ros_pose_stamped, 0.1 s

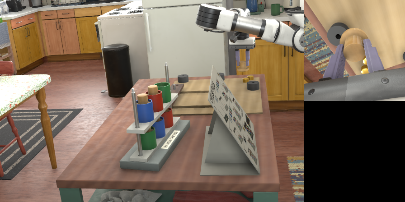R 467 -298 993, 0 0 -100, 97 -24 0, 32. Base. Camera 447 1695 1501, 22 -92 -31, -98 -20 -10
pose: {position: {x: 0.4668, y: -0.2981, z: 0.9929}, orientation: {x: 0.786, y: 0.618, z: 0.000, w: 0.001}}
gripper: {position: 0.0316}
base: {forward: 0.0000, left: 0.0000, turn_left: 0.000}

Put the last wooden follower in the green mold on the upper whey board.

pose: {position: {x: 0.4965, y: -0.2430, z: 1.0259}, orientation: {x: 0.783, y: 0.622, z: 0.003, w: -0.002}}
gripper: {position: 0.0301}
base: {forward: -0.0001, left: 0.0001, turn_left: 0.000}
